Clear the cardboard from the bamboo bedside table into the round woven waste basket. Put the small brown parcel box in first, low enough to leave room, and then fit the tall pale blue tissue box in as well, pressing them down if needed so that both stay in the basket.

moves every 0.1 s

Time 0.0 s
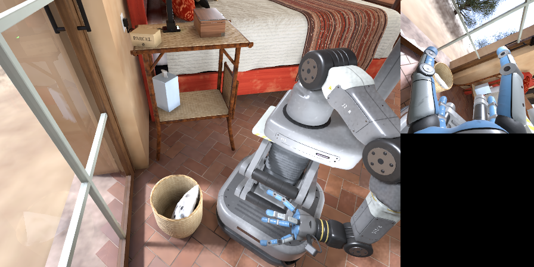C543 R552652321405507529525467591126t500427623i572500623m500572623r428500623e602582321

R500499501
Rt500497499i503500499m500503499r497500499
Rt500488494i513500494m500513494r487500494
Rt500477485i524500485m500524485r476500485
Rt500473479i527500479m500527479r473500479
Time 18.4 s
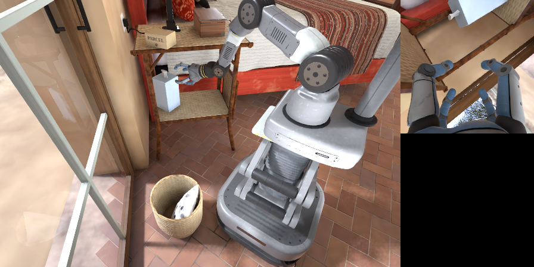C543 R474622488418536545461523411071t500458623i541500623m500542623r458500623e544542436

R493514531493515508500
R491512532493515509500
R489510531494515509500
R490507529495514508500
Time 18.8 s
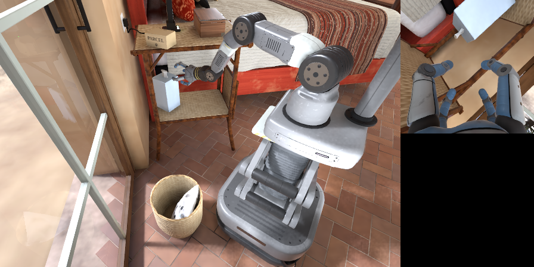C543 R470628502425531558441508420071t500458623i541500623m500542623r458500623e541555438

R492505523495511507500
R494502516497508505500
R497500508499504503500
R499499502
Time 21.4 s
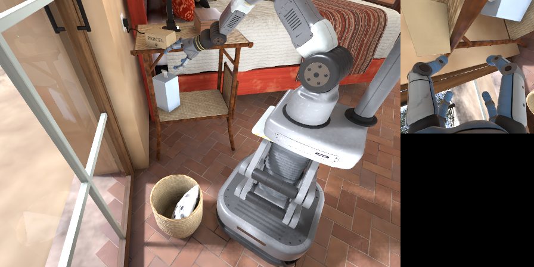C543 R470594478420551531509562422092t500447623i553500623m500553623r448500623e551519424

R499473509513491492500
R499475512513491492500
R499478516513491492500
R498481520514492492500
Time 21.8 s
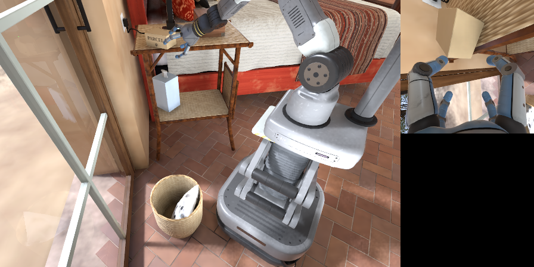C543 R470582484422554531529575440092t500447623i553500623m500553623r448500623e554517423

R497485523515492492500
R496487524514492492500
R496489524513493492500
R496492523513493492500
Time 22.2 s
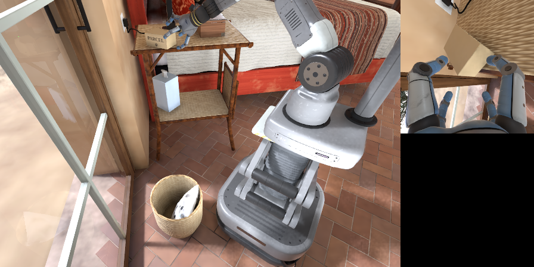C543 R468576495425557534544581461092t500447623i553500623m500553623r448500623e552521427

R496494519511494494500
R497495514508497496500
R498497507504499498500
R499498502502499499500
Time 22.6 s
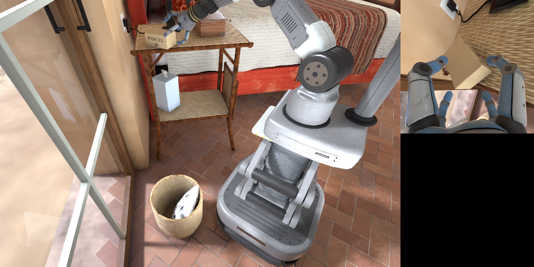C543 R467575501427557537551582473092t500447623i553500623m500553623r448500623e551525430

hold
R500499499500500500500
hold
hold
R496503501500499500500t500501500i499500500m500499500r501500500
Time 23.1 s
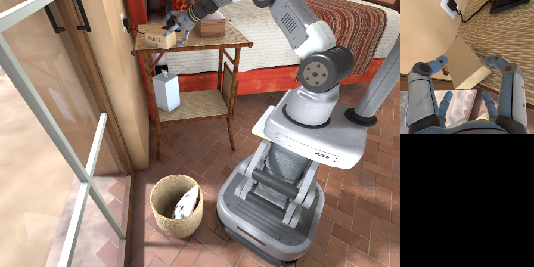C543 R467575501427558537551582474092t500447623i553500623m500553623r448500623e551526430

R491507502500498500500
R490508503
R491507503
R493506503
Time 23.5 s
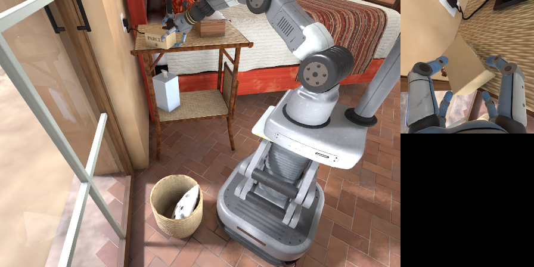C543 R463578502426558535552582475091t500448623i552500623m500552623r448500623e548531432

R494505503t500504500i495500500m500495500r505500500
R496503502
R499502501t500504500
Rt500498500i499500500m500499500r501500500
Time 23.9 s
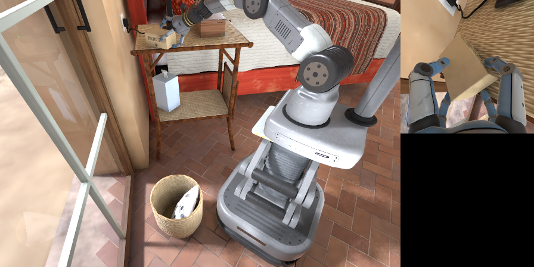C543 R461580503426558535552582475083t500452623i548500623m500548623r452500623e546534433

Rt500504500i491500499m500491499r509500499
R500499499t500513499i480500497m500480497r520500497
Rt500517498i476500496m500476496r524500496
Rt500518496i470500492m500474493r530500492
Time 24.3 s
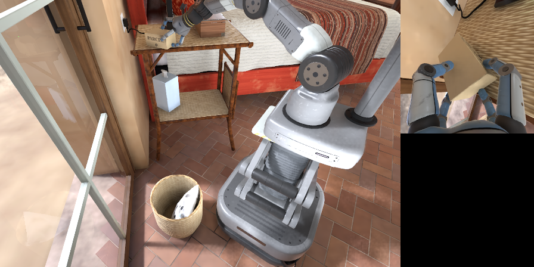C543 R461581503426558535552582475064t500462622i544500623m500540622r456500623e546534433

Rt500512497i470500492m500474493r530500492
Rt500506498m500477493
Rt500491503i493500500m500503502r506500500
Ri492500500m500505502r507500500
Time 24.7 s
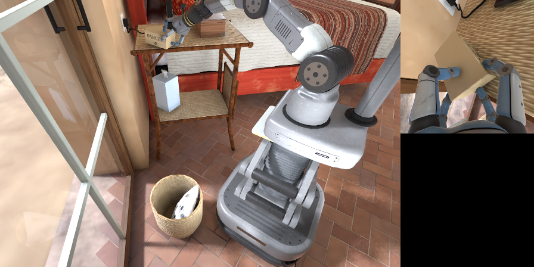C543 R461580503427558535552581475049t500471620i544500623m500534621r457500623e546534433

Rt500491503i490500500m500506503r509500500
Ri488500499r511500499
Ri487500499r512500499
R500498500t500485500i501500500m500516500r498500500
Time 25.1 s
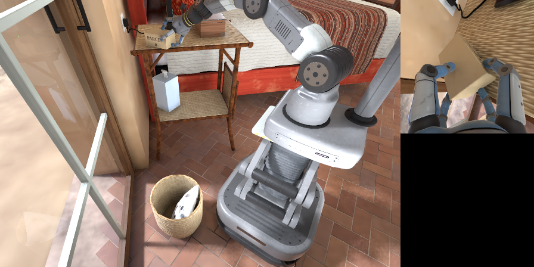C543 R461580503426558535552582475064t500463623i544500624m500540624r456500624e546534433

R500497500t500484500i504500500m500519499r495500500
R501496500i506500499m500516498r494500499
Ri506500499m500509498r494500499
R503497498t500499500
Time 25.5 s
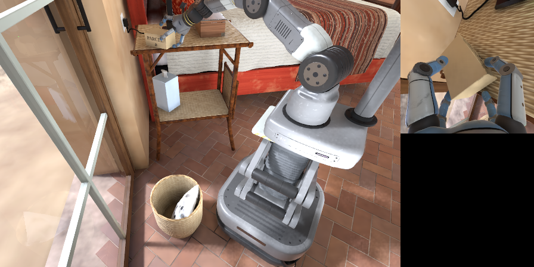C543 R461579503426558535552582475091t500447623i549500623m500552624r450500623e547534433

R507494495501500501500i503500500r497500500
R508492495493506505500i502500500
R504494498478517512500m500499500
R501498499467525517500m500497501
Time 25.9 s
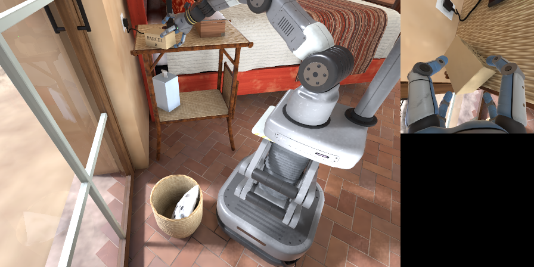C543 R463577502425556536541581457096t500447623i552500623m500556623r447500623e548530432

R500500499462529518500
R500499500461531519500m500497500
R500499500460532520500
R500499499460531520500
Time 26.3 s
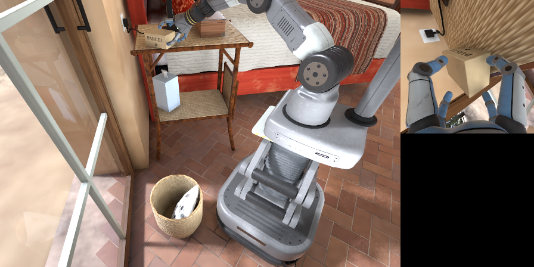C543 R463578502426557536498551414092t500447623i552500623m500553623r447500623e548530432

R501498499461530519500
R499500501471522514500
R495503502487510507500
R493505503497503502500
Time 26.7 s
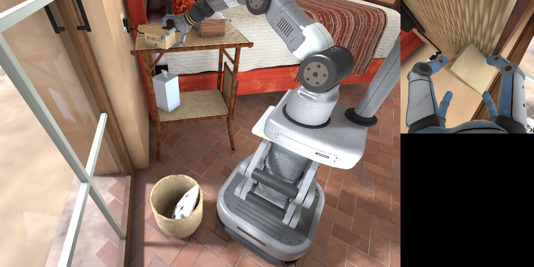C543 R462578503425557535457500410092t500447623i552500623m500552623r447500623e548531432

R494504502
R497502501t500504500i495500500m500495500r505500500
R499502500
R500502500t500504500i497500500
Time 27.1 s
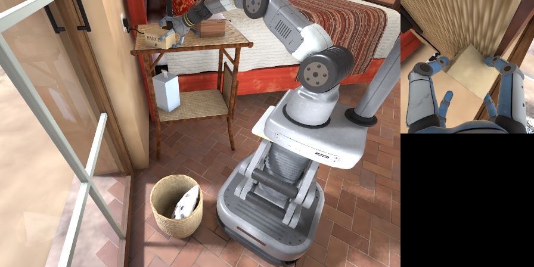C543 R460580503426557536457500410086t500450623i549500623m500549623r450500623e546534433

Rt500501500i496500500m500495500r504500500
Rt500508499i486500499m500486499r513500499
Rt500516498i475500496m500475496r524500496
Rt500515498
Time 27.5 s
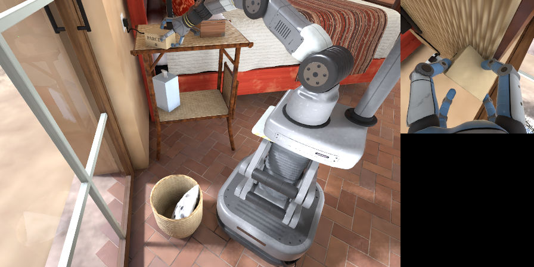C543 R460581503426557536457500410075t500454623i540500623m500543623r462500622e546534433

R500498500500500500500t500520496i476500493m500472492r521500494
Ri480500494r512500496
Rt500520496i483500495r506500498
Ri485500496m499473492
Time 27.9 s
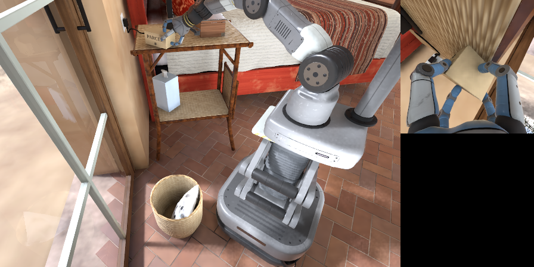C543 R460580503426557535457500410074t500455623i534500621m500542623r475500619e546534433

Rm499473492
hold
Ri486500497m498473492
Rm498473492
R499499500m498473492
Rm498473492
Rm497473492r506500498
Ri486499497m497473492
Ri486499497m497473492
R500498499i486499497m497473492
R503488496500500501500i486499497m496473492
R507478491498500502500i486499497m496473492r506499498
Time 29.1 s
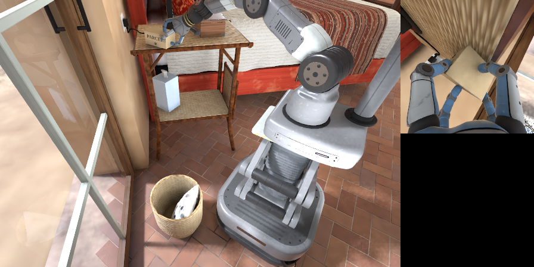C543 R461579503426557535457500410074t500455623i534500621m500542623r476500619e547533432

R509476477493501505500i486499497m496473492r506499499
R510482463488502507500i486499497m495473492r506499499
R509490455485503508500i486499497m495473492r506499499
R509497454484504509500i486499497m495473492r506499498
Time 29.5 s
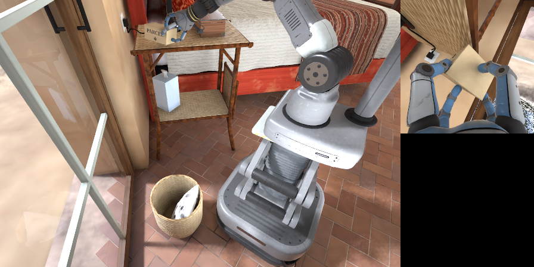C543 R465572491423556530456485412074t500455623i534500622m500542623r476500620e553519425

R509503455483505509500i486499497m495473492r506499498
R509508459483505508500i487499497m495473492r507499498
R508516465483505507500i487499497m495473492r507499498
R508524471483506507500i487499497m495473492r507499498
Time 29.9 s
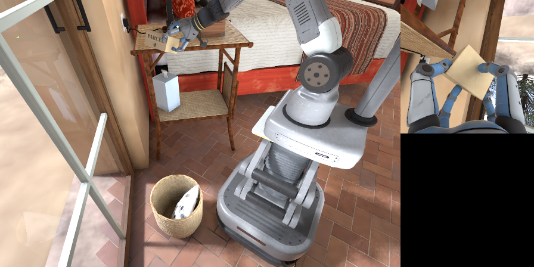C543 R469577471418553521452455424073t500455623i534500622m500542623r476500619e556512418

R508531479484508506500i487499498m494473492r507499498
R507536486484509505500i487499498m494473492r507499498
R506539493485510506500i488499498m494473492r507499498
R506540500486511506500i488499497m494473492r508499497
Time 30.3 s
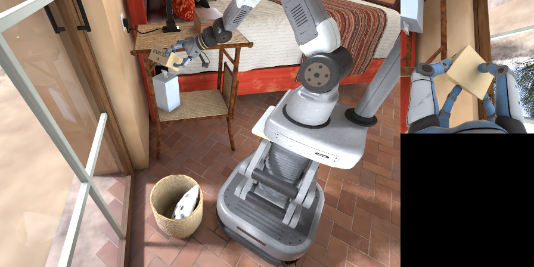C543 R471590465416551519449437442073t500455623i534500622m500542623r476500619e553515420

R505540508487512506500i488499497m494473492r508499497
R504538514488513507500i488499497m494473492r508499497
R503535519489514507500i488499497m494473492r508499497
R502532523490515507500i489499498m494473492r508499498
